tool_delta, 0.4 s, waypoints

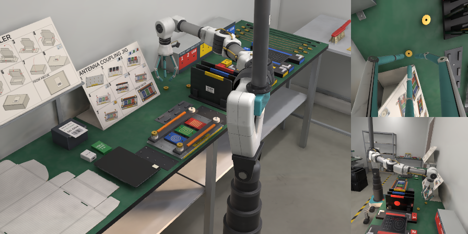R -57 1304 2352, 0 100 0, 10 0 -99, 36, tips 0 -25 199, 21 12 200, -21 12 200. Base. Camera 1368, 0 55 84, 100 0 0

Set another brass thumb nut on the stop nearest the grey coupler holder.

R500497506501500500501i500500500m500501500 B500500500
